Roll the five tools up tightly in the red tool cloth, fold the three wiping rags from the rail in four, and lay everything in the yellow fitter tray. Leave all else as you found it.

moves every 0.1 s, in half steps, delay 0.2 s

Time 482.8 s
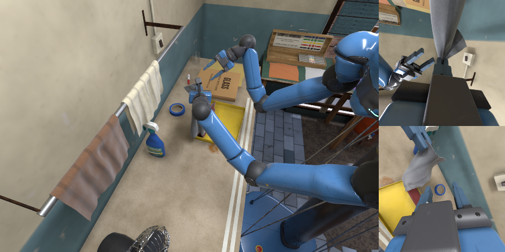C548 R523651470424564488440438551052e598681448 L511652446498527596400492501004e563677343

R515498514479500505504 L499498479477488512500
R512498511479500505500 L498496477476486515500
R510498505480498505500 L497496478474486516500
R508502497480498503500 L496496476474486516500
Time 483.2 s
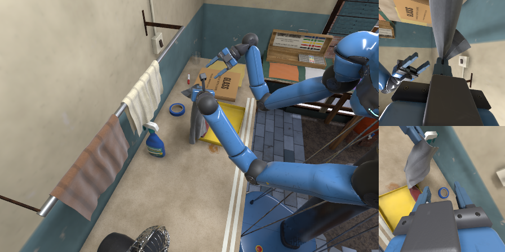C548 R527650474422558478442444560060e602681451 L510652441486542590402482494004e564676345

R504510492480496503500 L498496475472486518500
R499518485479494501500 L500496475471486521500
R497524480477492500503 L497496473472486522500
R497530473474490498500 L497496473472488522500
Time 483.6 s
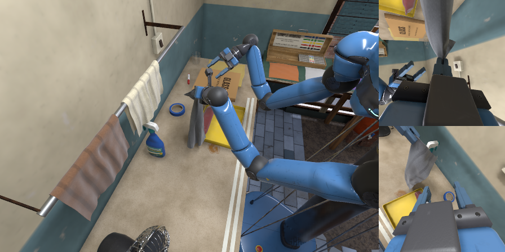C548 R528651473421552468442453566060e605683450 L509651436471556577406467488004e566674349

R496534472472488499500 L498496475472488522500
R494536470472486499500 L498496475474488522500
R494538470474486498504 L498496477476490521500
R494538470476486498500 L497498478476492521500
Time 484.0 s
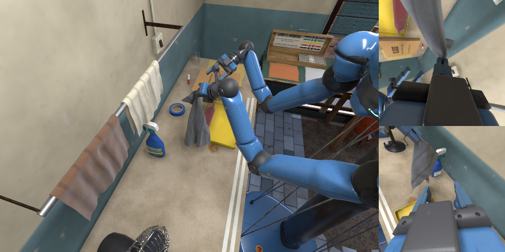C548 R527658467425545452436467570063e607686447 L509650430453564561415449489004e569673354

R494536470478486499500 L497498480477494521500
R495532472483488500500 L500498481481496519500
R497526478485490501500 L498496482483496517500
R499518484489492500500 L499498485486496513500
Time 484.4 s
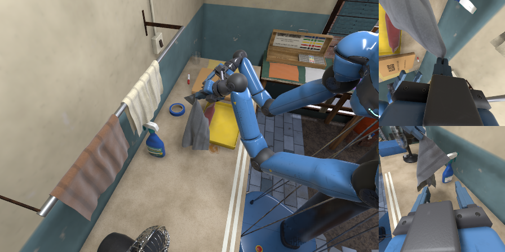C548 R526667461431535437428480567064e608688444 L508650426440565547425434495004e573673356

R499512490494494500500 L500498489489496510500
L499498492492498507500
L499498496496500506500
L499500498497500503500
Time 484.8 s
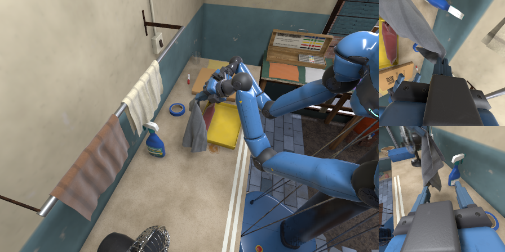C548 R525671458435531431425485564064e608689443 L508650422433563538431427500004e575674357

hold
hold
hold
hold
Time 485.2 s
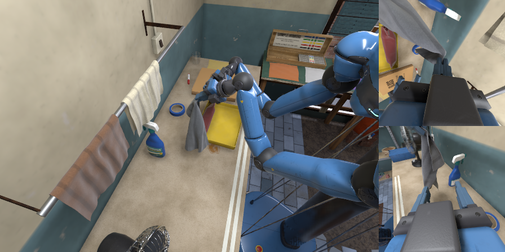C548 R525671458435531431425485564064e608689443 L508650422432563537433426501004e575674357

hold
hold
hold
hold
